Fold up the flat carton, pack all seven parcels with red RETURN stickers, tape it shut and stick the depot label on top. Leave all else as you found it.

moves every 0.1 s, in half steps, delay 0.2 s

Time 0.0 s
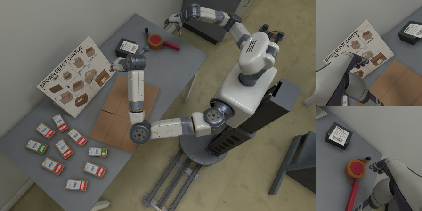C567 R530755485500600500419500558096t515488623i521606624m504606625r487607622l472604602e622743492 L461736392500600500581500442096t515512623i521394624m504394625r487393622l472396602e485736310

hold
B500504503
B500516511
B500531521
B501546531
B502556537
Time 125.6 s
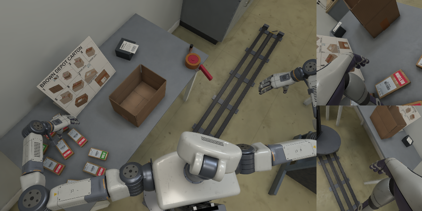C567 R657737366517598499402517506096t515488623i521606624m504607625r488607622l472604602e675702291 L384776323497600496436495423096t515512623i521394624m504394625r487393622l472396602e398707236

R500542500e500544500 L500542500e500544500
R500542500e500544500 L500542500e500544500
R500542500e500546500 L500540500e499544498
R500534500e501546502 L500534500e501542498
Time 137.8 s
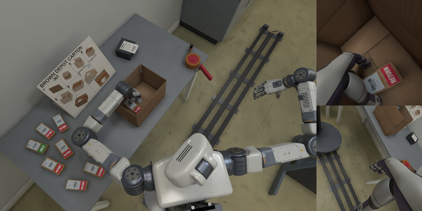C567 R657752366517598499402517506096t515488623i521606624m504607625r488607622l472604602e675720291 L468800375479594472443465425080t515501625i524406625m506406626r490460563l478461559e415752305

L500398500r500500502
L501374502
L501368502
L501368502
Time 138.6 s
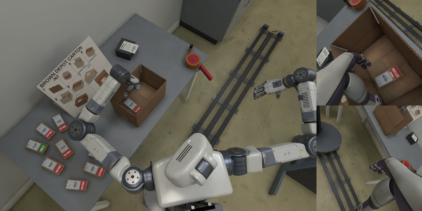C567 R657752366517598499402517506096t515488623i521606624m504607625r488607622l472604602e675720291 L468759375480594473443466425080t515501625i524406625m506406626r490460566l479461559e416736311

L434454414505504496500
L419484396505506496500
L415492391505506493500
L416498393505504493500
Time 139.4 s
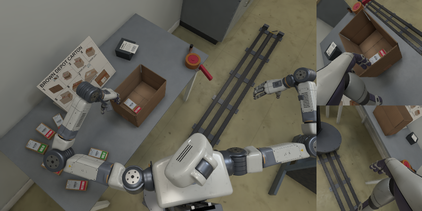C567 R657752366517599499402517506096t515488623i521606624m504607625r488607622l472604602e675720291 L442744343484597481437475426080t515501625i524406625m506406626r490460566l479461559e399731278

L395564442505504493500
L396570449503504495500
L396570452506506495500e516468402
L396572452506506495500
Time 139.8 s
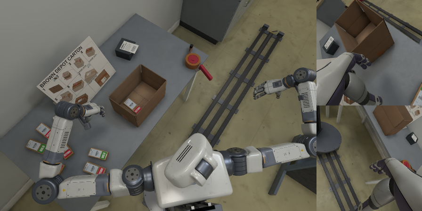C567 R657752366517598499402517506096t515488623i521606624m504607625r488607622l472604602e675720291 L422754329487598485434480428080t515501625i524406625m506406626r490460566l479461559e396727248

L396570452507506496500
L396572452505504496500
L396570452506506495500
L395572451506506495500
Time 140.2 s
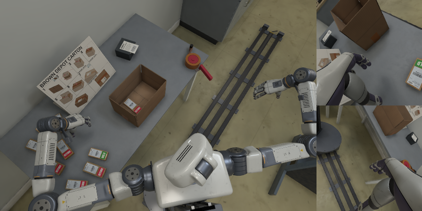C567 R657752366517598499402517506096t515488623i521606624m504607625r488607622l472604602e675720291 L401768320491599489430486430080t515501625i524406625m506406626r490460566l479461559e399721231

L396572452507506496500
L402570453505504496500
L408564457505504496500
L430548468503504497500
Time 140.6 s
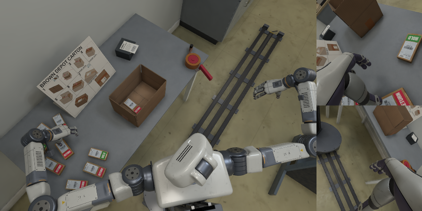C567 R657752366517598499402517506096t515488623i521606624m504607625r488607622l472604602e675720291 L381783310494600494428492431080t515501625i524406625m506406626r490460566l479461559e400720228

L455530481503504500500
L481514490
L495504497
L500500500500500500500
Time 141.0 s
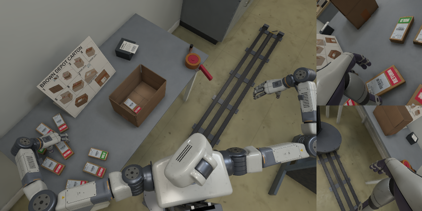C567 R657752366517598499402517506096t515488623i521606624m504607625r488607622l472604602e675720291 L368791305496600496426495433080t515501625i524406625m506406626r490460566l479461559e399722232

hold
hold
hold
L502520499t500496500i500506500m500505500
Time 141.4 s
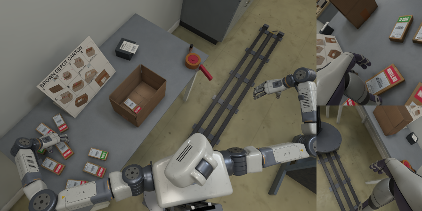C567 R657752366517598499402517506096t515488623i521606624m504607625r488607622l472604602e675720291 L368792304496600496426495433080t515501625i524406625m506406626r490460566l479461559e399722232

L502542499
L502558499i500506500m500505500
L500556500500498500500t500497500i500506500m500505500
L500544500t500497500i500506500m500505500
L500528500t500497500i500505500m500505500
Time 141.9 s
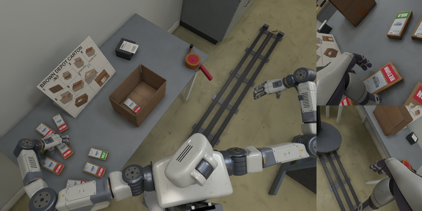C567 R657752366517598499402517506096t515488623i521606624m504607625r488607622l472604602e675720291 L368798304496600496426495433071t515497625i524412625m506410626r490460566l479461559e398723234

Lt500497500i500505500m500505500
Lt500497500i500505500m500505500
L500500500t500497500i500505500m500505500
Lt500496500i500505500m500505500
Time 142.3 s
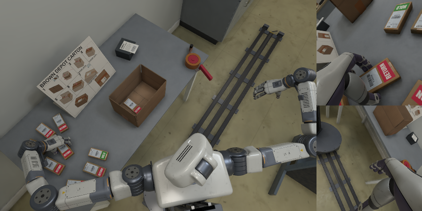C567 R657752366517598499402517506096t515488623i521606624m504607625r488607622l472604602e675720291 L368804304496600496426495432061t515494625i524418625m506417626r490460566l479461559e398724236

Lt500501500i499500500m500505500
Li500499500m500502500
Lt500495500i500502500m500502499
Lt501487499i500506499m500504498r500500497l500499498
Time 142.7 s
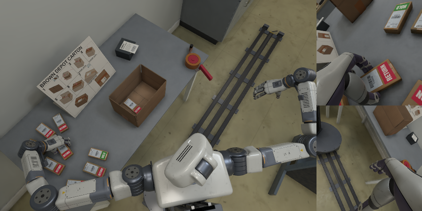C567 R657752366517598499402517506096t515488623i521606624m504607625r488607622l472604602e675720291 L368804304496600496426495432055t515492625i524422625m506422626r490460566l479461559e398724236

L500492500t501483499i499508499m500506498l501500497
L500482500r500500497l501499497
L500466500t500485499i499509499m500508499r500500497l501499498
L500452500l501499498
L500444500r500500497l500500498
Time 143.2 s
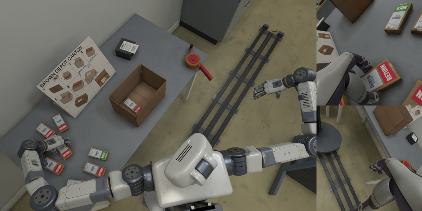C567 R657752366517598499402517506096t515488623i521606624m504607625r488607622l472604602e675720291 L368803304496600496427495432053t515490625i524423625m506422625r490460563l479461557e398724235

L500446500
L500466500t501484499r500499497l500500498
L500486500
Lr500499498l500499498
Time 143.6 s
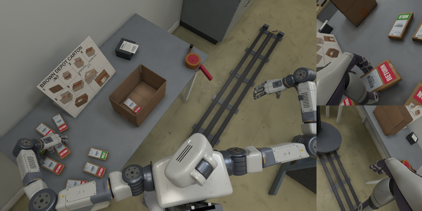C567 R657752366517598499402517506096t515488623i521606624m504607625r488607622l472604602e675720291 L368793304496600496427495432052t515491625i524423625m506423625r490460560l479460554e399722233

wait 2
Lr500499499l500499499
hold
L503498500
L514490507
L527480513498500501500
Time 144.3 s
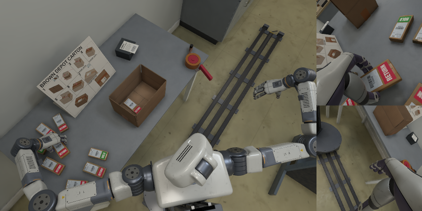C567 R657752366517598499402517506096t515488623i521606624m504607625r488607622l472604602e675720291 L368792304496600496426495432052t515491625i524423625m506423625r490458557l478458551e399722232

L555460527497498503500
L579444537495496504500e507494478
L598430547495496504500
L604428548495496504500
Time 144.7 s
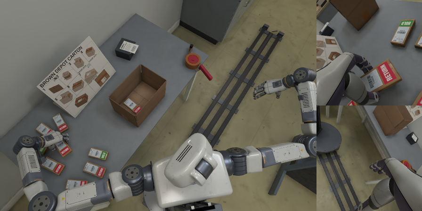C567 R657752366517598499402517506096t515488623i521606624m504607625r488607622l472604602e675720291 L373788307496600495427493432052t515491625i524423625m506423625r490458556l478458551e400721230

L605426549495496504500
L605428549495494504500
L607428551495494504500
L607426551495494504500
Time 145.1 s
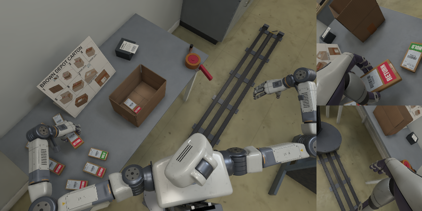C567 R657752366517598499402517506096t515488623i521606624m504607625r488607622l472604602e675720291 L393774316492599492429489430052t515491625i524423625m506423625r490458556l478458551e400720228

L605426549494496502500
L605428549494496502500
L606428554494496502500
L605432555494494505500
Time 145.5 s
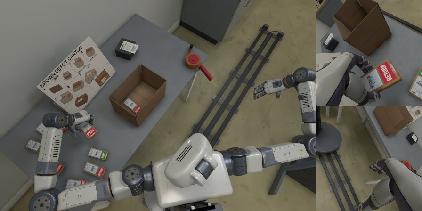C567 R657752366517598499402517506096t515488623i521606624m504607625r488607622l472604602e675720291 L414759326489599488432484429052t515491625i524423625m506423625r490458556l478458551e398723237

L604442566494494505500e500526650
L602456579494494505500
L596472594495496504500
L590490602495496504500
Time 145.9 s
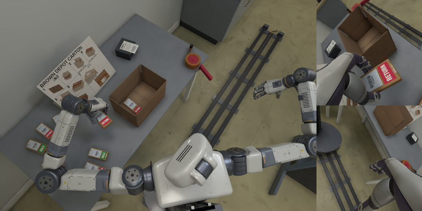C567 R657752366518598499402518506096t515488623i521606624m504607625r488607622l472604602e675720291 L435746336486598484435479427052t515491625i524423625m506423625r490458556l478458551e396730261

L587498607495496504500
L585500609494494505500
L584500610495496504500
L584502610495496504500e579482611
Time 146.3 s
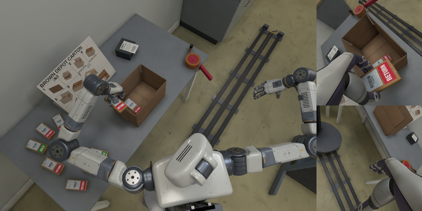C567 R657752366518598499402518506096t515488623i521606624m504607625r488607622l472604602e675721291 L453743356484597480438474426052t515491625i524423625m506423625r490458556l478458551e404731292

L584508610495496504500e587480599
L577518602497496505500e586484585
L555552574e558508553
L529588541e520534517
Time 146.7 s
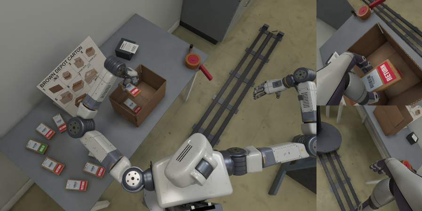C567 R657752366518598499402518506096t515488623i521606624m504607625r488607622l472604602e675721291 L469743377482595475441469425052t515491625i524423625m506423625r490458556l478458551e420728315

Re500498500 L506614513500498500500
L497620503
L497622500
L500628497
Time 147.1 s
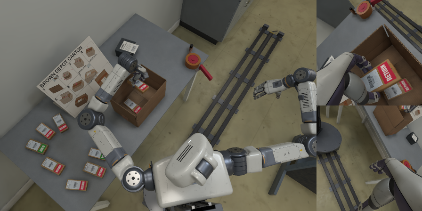C567 R657752366517598499402517506096t515488623i521606624m504607625r488607622l472604602e675721292 L477757388480594474443467425052t515491625i524423625m506423625r490458556l478458551e427732322

L500632500
L500630500
L499608498
L499574498
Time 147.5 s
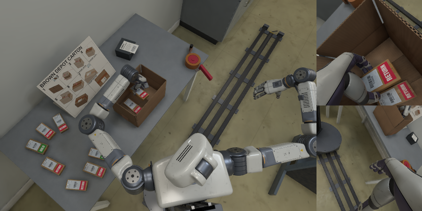C567 R657752366517598499402517506096t515488623i521606624m504607625r488607622l472604602e675720291 L477782388480594473443467425052t515491625i524423625m506423625r490458556l478458551e425744318

L500540500
L502524499
L503510500
hold
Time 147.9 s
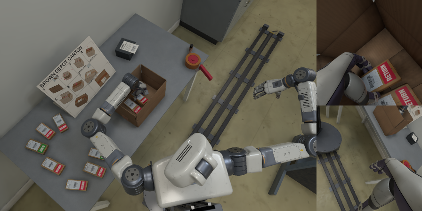C567 R657752366517598499402517506096t515488623i521606624m504607625r488607622l472604602e675720291 L477799387480594473443467425052t515491625i524423625m506423625r490458556l478458551e425752316

hold
hold
Lt501488499i500506499m500506498r500499499
Lt500496500i500502500m500502500r500499500
Lt500501500i500499500m500499500r500501500
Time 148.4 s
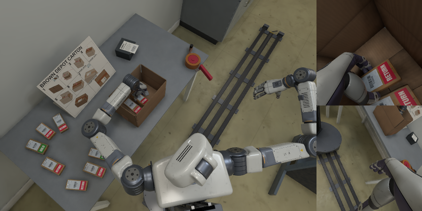C567 R657752366517598499402517506096t515488623i521606624m504607625r488607622l472604602e675720291 L477800388480594474443467425052t515491625i524423625m506423625r490458556l478458551e426753316

Lt500503500i500497500m500497500r500501500
Lt500505500i500495500m500495500
Lt500514500i500482500m500482500r500501504l501502502
Lt500509500i500485500m500485500l500501503
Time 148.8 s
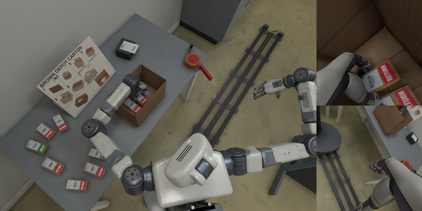C567 R657752366517598499402517506096t515488623i521606624m504607625r488607622l472604602e675720291 L477800388480594474443467425057t515493625i524421625m506421626r490458556l478458551e426753316

Lt500503499r500501507l501502506
hold
Lr500500504l500500502
L500498500l500500502
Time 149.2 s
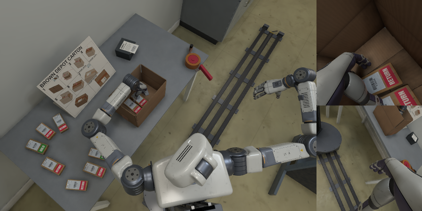C567 R657752366517598499402517506096t515488623i521606624m504607625r488607622l472604602e675720291 L477800388480594474443467425082t515502625i524405625m506405626r490460562l479460556e426753316

L500488500r500500502
L500468500l500501502
L500432500
L500398500
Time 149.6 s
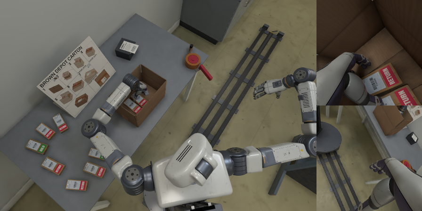C567 R657752366517598499402517506096t515488623i521606624m504607625r488607622l472604602e675720291 L477799388480594474443467425081t515501624i524405625m506405626r490460565l479461558e426753316

L498374501e497440515
L500364500e502434517
Re500502500 L500362500e507430520
L499362498e511434519
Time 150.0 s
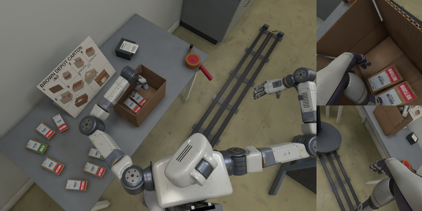C567 R657752366517598499402517506096t515488623i521606624m504607625r488607622l472604602e675720291 L477778388481595474443468424081t515501624i524405625m506405626r490460566l478461559e425745318

L490368488500500500500e502434509
L478378471502498499500
L452420438503496497500
L429460411505492496500
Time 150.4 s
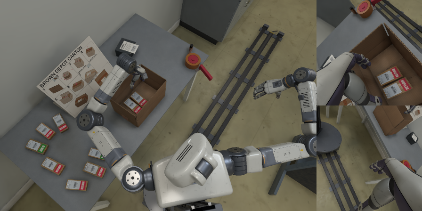C567 R657752366517598499402517506096t515488623i521606624m504607625r488607622l472604602e675720291 L476752386481595474443468424081t515501624i524405625m506405626r490460566l478461559e426732321

L414488390506492498500
L412496388507492496500
L414498387505492496500
L417498387505490496500
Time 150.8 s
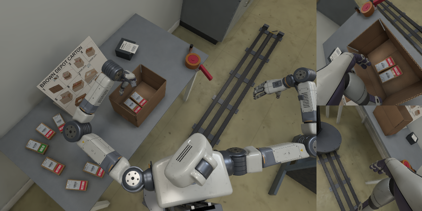C567 R657752366517598499402517506096t515488623i521606624m504607625r488607622l472604602e675720291 L463743369484596478446472421081t515501624i524405625m506405626r490460566l478461559e414729309

L418500389505490496500
L419508387507492496500e453490337
L427524386506492495500e469482316
L435542384505492496500
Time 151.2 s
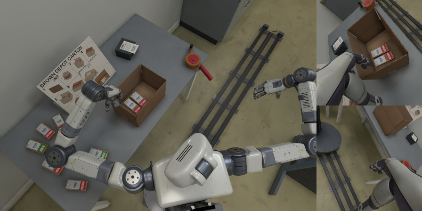C567 R657752366517599499402517506096t515488623i521606624m504607625r488607622l472604602e675720291 L446743347488597481451477416081t515501624i524405625m506405626r490460566l478461559e400731282

L448562390505490496500
L455574391506490498500
L459580393507490496500e560440309
L460580392507492496500e577448332
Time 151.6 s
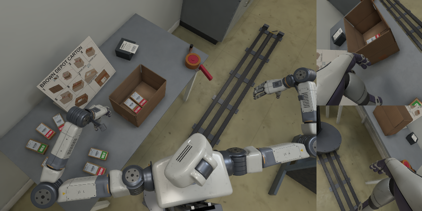C567 R657752366517598499402517506096t515488623i521606624m504607625r488607622l472604602e675720291 L434752325491598485455482412081t515501624i524405625m506405626r490460566l478461559e396726244

L459582393507492496500e585466353
L459582393505492496500
L460582395506490495500
L461582393507490496500
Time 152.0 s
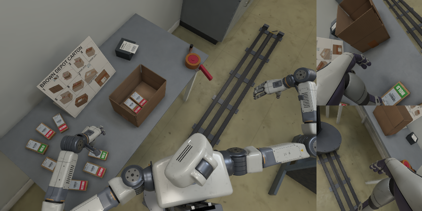C567 R657752366517598499402517506096t515488623i521606624m504607625r488607622l472604602e675720291 L426769304494599489460488409081t515501624i524405625m506405626r490460566l478461559e410715210

L463580395506492498500
L465574404506492498500e578522434
L473556428
L481538450502496499500
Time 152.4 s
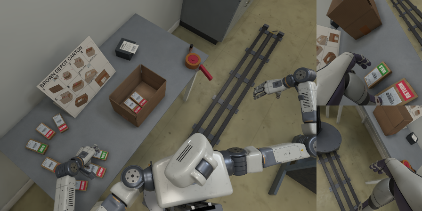C567 R657752366517599499402517506096t515488623i521606624m504607625r488607622l472604602e675720291 L419785283498600493465493407081t515501624i524405625m506405626r490460566l478461559e428714190

L490518477
hold
L500500500
hold
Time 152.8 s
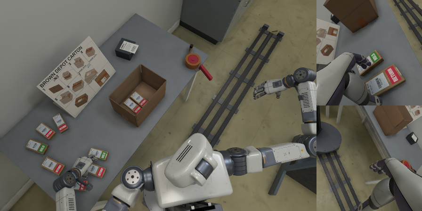C567 R657752366517598499402517506096t515488623i521606624m504607625r488607622l472604602e675720291 L416791274499600495468495406081t515501624i524405625m506405626r490460566l478461559e436718184

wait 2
L500520500t500493501i500505500m500505500
L500542500
L500558500501500502500t500494500i500505500
L500556500t500497500i500505500m500505500
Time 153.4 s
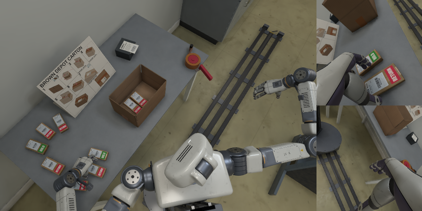C567 R657752366517598499402517506096t515488623i521606624m504607625r488607622l472604602e675720291 L416794274499600495467494406076t515498624i524408625m506407626r490460566l478461559e436718184

L500542500t500497500i500505500m500505500
L500524500t500496500i500505500m500505500
L500512500i500505500m500505500
Lt500497500i500505500m500505500
